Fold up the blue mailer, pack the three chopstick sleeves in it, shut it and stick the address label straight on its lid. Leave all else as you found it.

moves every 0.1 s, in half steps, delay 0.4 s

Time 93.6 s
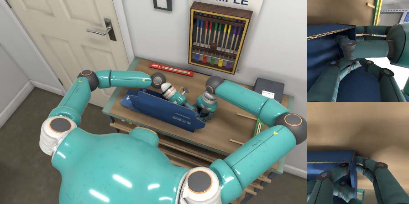C557 R527747385485599499590514460000t500482643i512500643m488499644e581672328 L520737375565549442545414477000t500512645i512499643m488493645e407700408

Lm500471507
hold
Lm500470508
Lm500469508
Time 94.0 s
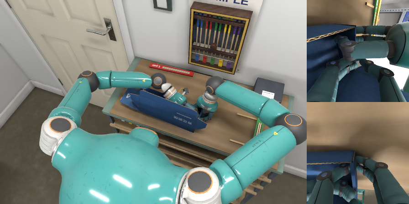C557 R527748385485599500590514460000t500483643i512500644m488500645e581672328 L520737375566548442544413477000t500512645i512499643m488492645e407701408

L492542503
R500512500 L491542504m500468508
R500514500 L489542506
R502514499 L489542506m500467508
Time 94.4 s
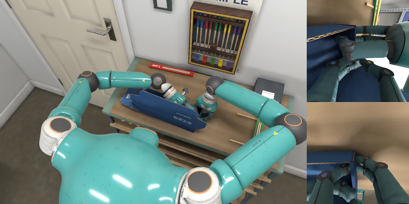C557 R527748385485599500590514460000t500483643i512500644m488500645e581672328 L520737375566548442543413477000t500512645i512499643m488492645e407701408

L489542506
L491542504m500466507
L492544503m500466507
hold
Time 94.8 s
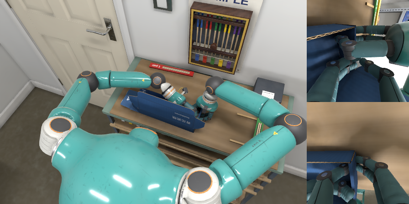C557 R527748385485599500590514460000t500483643i512500644m488500645e581672328 L519737375565548442543413477000t500512645i512499643m488492645e407701408

hold
R504512499t500514494i500495498m500492497 L491542504
R504510499t500501500i500499500m500499500 L491540504m500465507
Rt500499500i500501500m500501500
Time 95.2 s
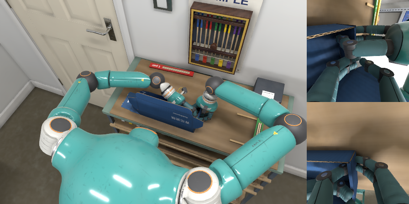C557 R527748385484599500590514460000t500482643i512500644m488500645e581672328 L518737375566548442543413477000t500512645i512499643m488491646e406701408

R503508500t500498500i500503500m500503500
R503506500
Lm500465507
hold
Rt500501499
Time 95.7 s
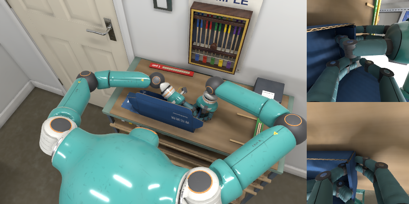C557 R527748385484599500590514460004t500480644i512500644m488500645e581672328 L518737375566548442543413477000t500512645i512498643m488491646e406701408

R501502502t500502499 Lm500465506
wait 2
L489524508m500464506
Rt500503499 L482504513
Rt500502500i500501500m500501500 L469484518i500468504m500487502
L453458520i500522497m500521496
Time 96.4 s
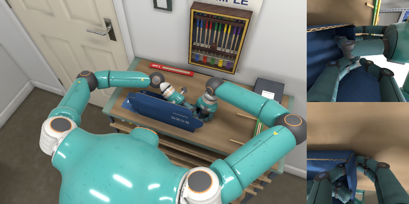C557 R527748384485599499590514460008t500478643i512503644m488502645e581672328 L518737375565548442543413477001t500512645i512497644m488490646e406701408

L438468521498498501500i500536496m500529495e440470502
L440476520498498501500i500531495m500522495
Rt500499500 L462488513m500512497
Lm500505498
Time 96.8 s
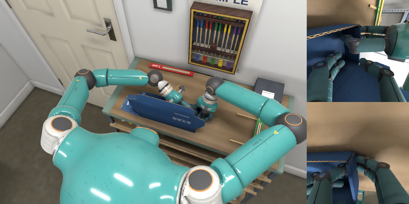C557 R527749385484599499590514460007t500479643i512503644m488503645e581672328 L516737377564550442546414477039t500512645i512453652m488459653e402699409

hold
Rt500501500
Rt500501500i500502501m500501500
Rt500501501i500509502m500508501
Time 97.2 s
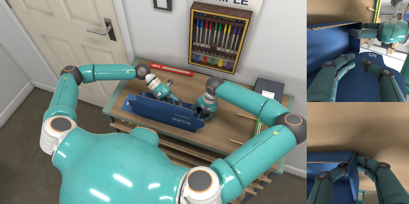C557 R527748385485599500590514460007t500480643i512504644m488504645e581672327 L503730382565551443547415477009t500512645i512485648m488486648e391693409

Rt500500501
Ri500507501m500509501
Rt500501501i500505501m500506501
Rt500502501i500504501m500505501 L500504500
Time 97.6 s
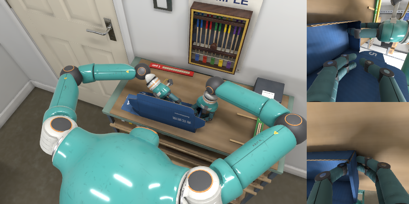C557 R527748385485599500590514460008t500480643i512505644m488505645e581672327 L503730382564551443547415477006t500512645i512489647m488489646e391693409

Rt500503501
L500504500
Rm500501500
hold
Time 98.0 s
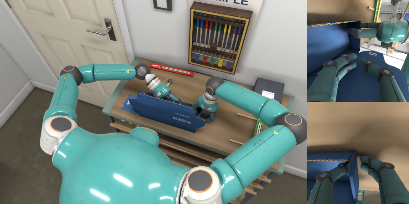C557 R527748385485599499590514460017t500480645i512514646m488514646e581672327 L503730382564551443547415477006t500512645i512489647m488489646e391693409

Rt500492500i500511500m500509500 L484502515502494499500t500501500i500499500m500499500
Rt500483500i500522500m500517500 L453500540506488498500
Rt500480500i500529500m500520500 L431498558508484497500
Ri500528499m500517500 L425498563508482497500m500499500
R500490500i500523499m500513499 L426498562506482498500
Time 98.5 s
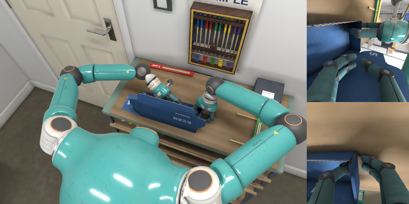C557 R527748385485599499590514460016t500482645i512515646m488516647e581672327 L503730382564551443547415477006t500512645i512489647m488489646e391694409

R498466501i500518499m500509499 L429498562508482497500
R495442504500498500500i500502501m500502500 L432500566506484495500
R494434505500496500500i500491501m500498500 L431504568502488493500
R479444508499492498500i500488502m500496501 L436512572500490490500
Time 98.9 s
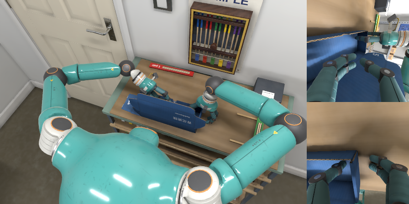C557 R527748385485599499590514460058t500463645i512539645m488536647e581672328 L488730395572552455548415478008t500513645i512488647m488488646e375691406

R451460514501484494500i500491501m500497500 L443516577499494488500
R424478519503474490500 L445520581496498488500e493524490
R409494522503470488500e438490574 L448522581495500486500e506528498
R405504523503468488500e427492576 L461518561494500489500
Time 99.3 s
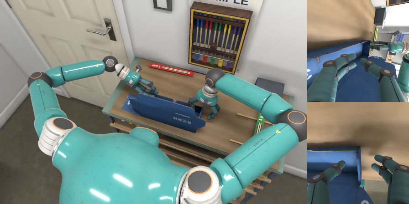C557 R526736386485599499591514462064t500461645i512545646m488540646e581667327 L473730410579550465547414481008t500513645i512488647m488488646e361689400

R405506523503468488500i500499500e422496573 L481506529
R419518518503474490500e428506561
R441536511502482493500
R466546508502488496500 L500500500
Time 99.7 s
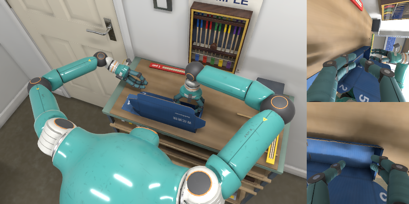C557 R509732390493600499598507480060t500461645i512539647m488538646e572664339 L462734427584542466539409484008t500513645i512488647m488488647e359695397

R487552502 L500502500
R498548501
R500542500
R500534500
